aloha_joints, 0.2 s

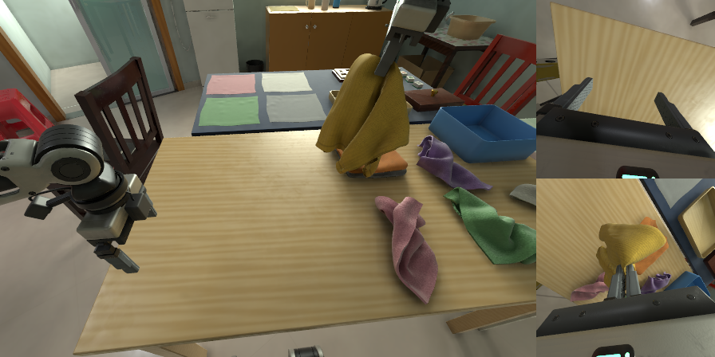R joints 110 45 -88 79 -89 96 -27, 547 -278 1085, 27 -2 -96, 84 -48 25, 4. L joints 77 60 -86 124 80 -88 -26, 356 218 851, 0 0 -100, 100 -1 0, 109. Torso joints 359. Base. Head -6 46. Camera 120 -8 1234, 69 -7 -72, -10 -99 0
[1.338, 1.039, -1.500, 2.164, 1.400, -1.531, -0.459, 0.99, 1.921, 0.789, -1.534, 1.385, -1.550, 1.680, -0.477, 0.04, 0.359, 0.000, 0.000, 0.000, -0.101, 0.798]

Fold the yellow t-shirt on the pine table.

[1.338, 1.039, -1.500, 2.164, 1.400, -1.532, -0.459, 0.99, 1.907, 0.805, -1.529, 1.330, -1.591, 1.618, -0.649, 0.00, 0.359, 0.000, 0.000, 0.000, -0.102, 0.798]
